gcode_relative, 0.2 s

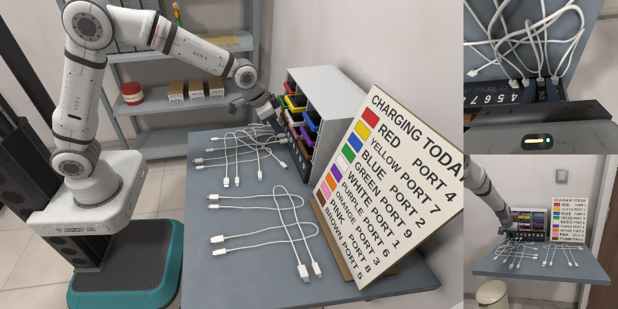R 689 105 39, 49 5 -87, -11 99 0, 21. Camera 559 -555 508, -3 75 -66, 100 0 -5

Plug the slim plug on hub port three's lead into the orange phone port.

G91 G1 X-8.6 Y-8.9 Z12.5 A0.6 B-1.3 C-2.5 S20.9
